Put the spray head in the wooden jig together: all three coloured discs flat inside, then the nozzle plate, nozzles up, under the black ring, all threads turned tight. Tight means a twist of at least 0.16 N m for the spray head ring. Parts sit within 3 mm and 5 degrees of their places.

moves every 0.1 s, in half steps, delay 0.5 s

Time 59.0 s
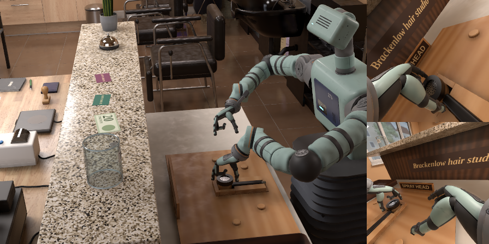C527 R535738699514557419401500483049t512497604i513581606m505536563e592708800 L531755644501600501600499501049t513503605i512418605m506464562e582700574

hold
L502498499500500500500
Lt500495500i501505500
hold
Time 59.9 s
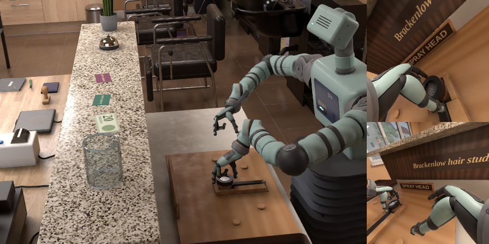C527 R535738699514557419401500483049t512497604i513581606m506536563e592708800 L531755644500600500592500538046t513501605i513421605m506464562e577701582

Lt500501500i500501500
Lt500494500i500507500m500500499
Lt500487500i500513500m500500497
Lt501482499i501517498
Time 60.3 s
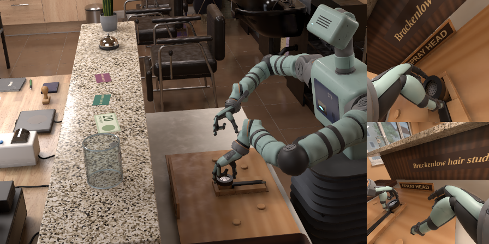C527 R535738699514557419401500483049t512497604i513581606m506536563e592708800 L531755644500600500592500538039t513496605i513427605m506464562e577701582

Lm500500497
L503498500500514500500t501482499i502517498m500500497
L503498500500540500500
L503498500502564499500m500500497
L503498500502584499500i501517498e533492445
L503498500501594502500
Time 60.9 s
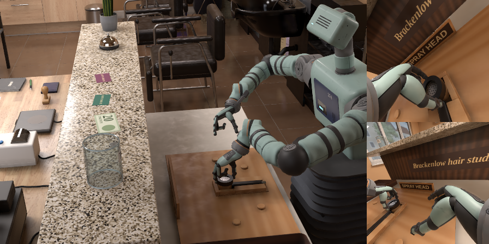C527 R535738699514557419401500483049t512497604i513581606m505536563e592708800 L531755644500600500592500538036t513495605i513430605m506463559e577701582

L503498500501598502500m500500498
L504498499500598500500
L504498499502598499500
L502498499502596499500m500499498
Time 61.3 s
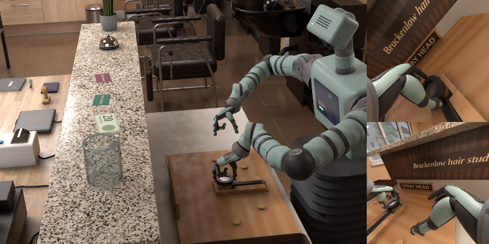C527 R535738698514557419401500483049t512497604i513581606m505536563e592708800 L531755644501600500600499494036t513494605i513429605m506463556e582700574

L499498498500596500500
L500498500500598500500
L503498500502598499500t498483498
L504498499502598499500
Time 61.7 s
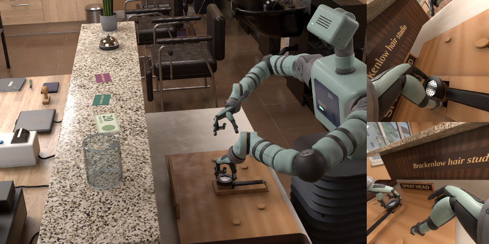C527 R535738699514557419401500483049t512497604i513581606m505536563e592708800 L531756644501600499569499428036t513494605i512429605m506463554e586695567

L506498501502598499500
L504498502499592498500
L503498500499578498500
L504496499500554500500
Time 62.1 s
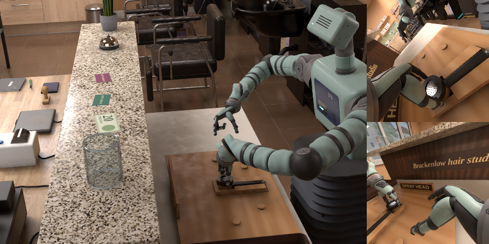C527 R535738699514557419401500483049t512497604i513581606m505536563e592708800 L531756644500600499503499400036t514494605i512429605m506462553e582699573

L504496499
hold
L504496499499502498500
hold
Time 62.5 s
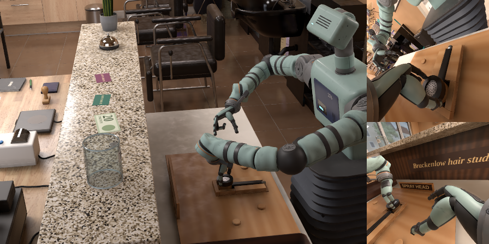C527 R535738699514557419401500483049t512497604i513581606m506536563e592708800 L531756644500600500441500420036t513494604i512429605m506462553e575701588

hold
L504496499498498501500t499491500i501509500
Lt500499500i500499500
L503498498500496500500t500501500
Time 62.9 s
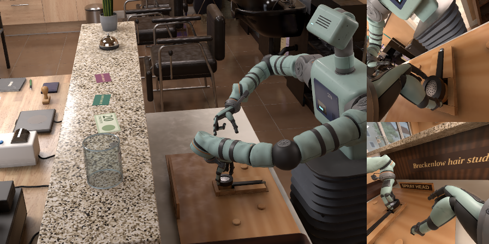C527 R535738698514557419401500483049t512497604i513581606m505536563e592708800 L531756644500600500432500426036t513495604i512430605m506462553e573701591

L502498499500490500500t500501500i500498500
L502496499500470500500t500502500i500498500
L503496498500444500500t501503500i500497500
L503498498501422502500t501508500i500491500m500501504e532498434
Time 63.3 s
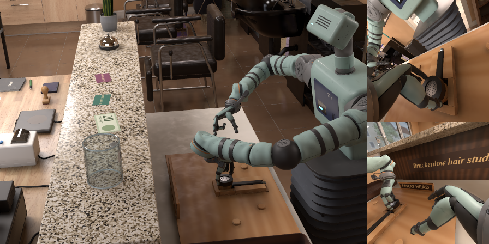C527 R535738699514557419401500483049t512497604i513581606m506536563e592708800 L531756644500600499433500426037t512495604i512429605m506462553e574701590

L502498496501406502500t500506500m500500505
L502496496500400500500t500503500m500500506
L502496499501400502500m500500505
L502498499501404502500m500500504
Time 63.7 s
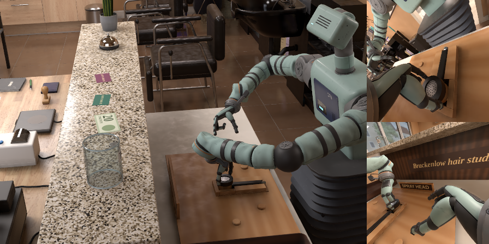C527 R535738699514557419401500483049t512497604i513581606m506536563e592708800 L531756644500600499453499412041t512498604i512426605m506462553e576702584

L503498500503408500500m500501503
L503496500500408500500m500500502
L503496500500406500500
L500496500501402502500
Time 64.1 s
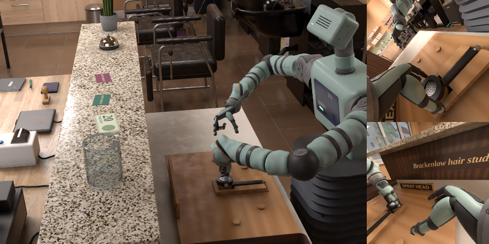C527 R535738698514557419401500483049t512497604i513581606m505536563e592708800 L531756644500600498524498403050t513503604i512418605m506463559e584697570

L499496498500398503500
L499496498500398503500
L499496498500398503500
L502496499498408501500
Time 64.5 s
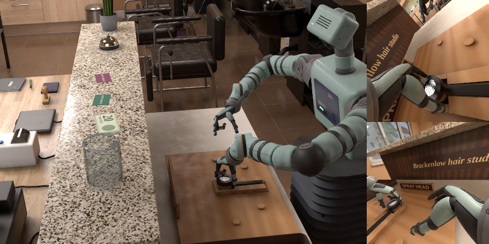C527 R535738699514557419401500483049t512497604i513581606m505536563e592708800 L531756644502600499581498442050t513503604i512418605m506463562e585693568

L502496499497424500500
L502496499497452500500
hold
L503498498
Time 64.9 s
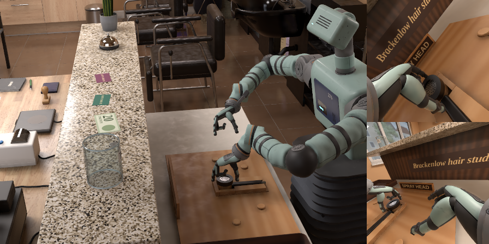C527 R535738699514557419401500483049t512497604i513581606m506536563e592708800 L531756644500600501599499515050t513503604i512418605m506463562e579697577

hold
Lt500499500i501501500
Lt500495500i501505500
hold
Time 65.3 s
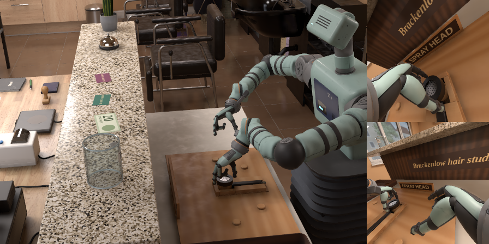C527 R535738699514557419401500483049t512497604i513581606m506536563e592708800 L531755644500600500587500550050t513503604i512418605m506463562e575697585

Lt500495500i500505500
Lt500495500i500505500
Lt500495500i500505500
Li500505500
Lt500501500i500501500
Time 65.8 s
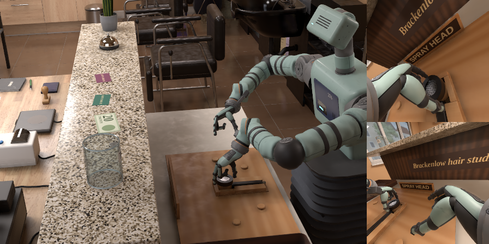C527 R535738699514557419401500483049t512497604i513581606m505536563e592708800 L531756644500600500587500550044t513499605i513422605m506463562e575697585

Lt500495500i500507500
Lt501488500i501513500m500500497
Lt501483499i501517499
L503498500500518500500
L503498500500544500500t501483498i501517498m500500497
L502498499502570499500e530504448
L502498499502588499500m500500497
L503498498501596502500t501483499m500500497
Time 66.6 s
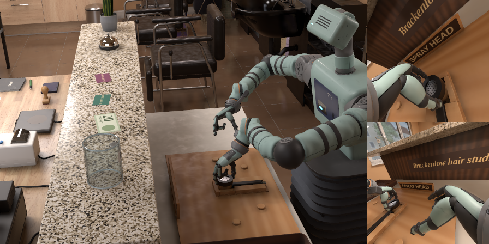C527 R535738699514557419401500483049t512497604i513581606m505536563e592708800 L531756644500600500587500550036t513494605i513428605m506463561e575697585

L503498498501596502500
L503498500502598499500
L503498500502598499500t500484499m500500498
L502498499502596499500
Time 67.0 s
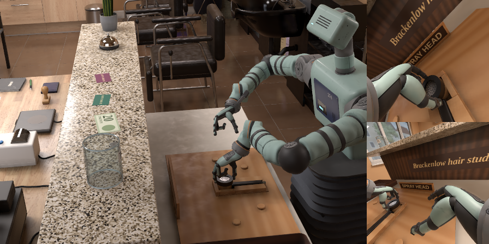C527 R535738699514557419401500483049t512497604i513581606m506536563e592708800 L531756644501600500599499512036t513494604i513429605m506463557e581698575

L502498499500594500500
L502498499501594502500
L502498499502596499500
L503498500502598499500
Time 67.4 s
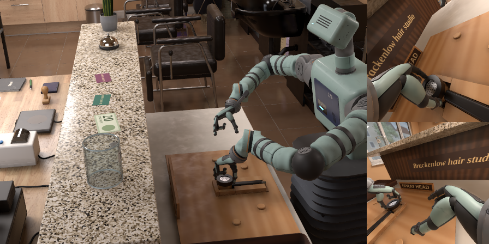C527 R535738699514557419401500483049t512497604i513581606m505536563e592708800 L531756644501600499581499442035t513493605i513428605m506463555e586694568

L504498502500600500500
L504496502500590500500
L506496501500576500500
L504498499500552500500
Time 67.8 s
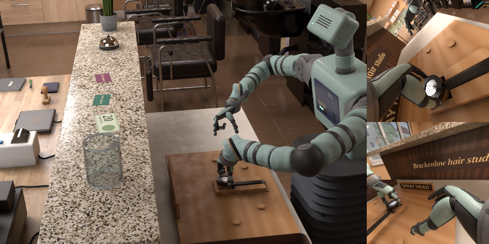C527 R535738699514557419401500483049t512497604i513581606m506536563e592708800 L531756644500600499523499403035t513493605i513428605m506463553e583697572

hold
L504496499498506501500
hold
Lt499484499i501516499m500499499
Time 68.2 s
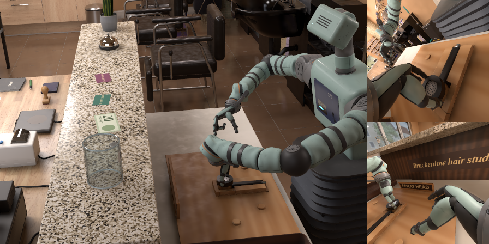C527 R535738699514557419401500483049t512497604i513581606m505536563e592708800 L531756644500600500456500410036t513494605i513428605m506463553e576700585

Lt499492500i500508500
L503498498500498500500t500501500i500499500m500501500
L503498498500496500500m500501501
L502496499500494500500t500501500i500498500
